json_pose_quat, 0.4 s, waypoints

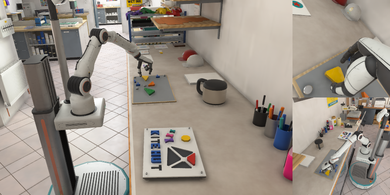R 519 596 52, 1 1 -100, 90 43 1, 47, tips 22 20 177, 22 113 178, 9 62 106, -14 57 94, -30 56 84. Base. Camera 378 -1397 764, 6 90 -43, 100 -9 -4
{"arm": {"position": [0.519, 0.596, 0.052], "rotation": [0.001, 0.535, 0.845, 0.005], "gripper": 0.047, "thumb": [0.022, 0.020, 0.177], "index": [0.022, 0.113, 0.178], "middle": [0.009, 0.062, 0.106], "ring": [-0.014, 0.057, 0.094], "little": [-0.030, 0.056, 0.084]}, "base": [0.000, 0.000, 0.000]}

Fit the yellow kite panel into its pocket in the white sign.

{"arm": {"position": [0.519, 0.594, 0.052], "rotation": [-0.001, 0.537, 0.843, 0.002]}, "base": [0.001, -0.001, -0.001]}
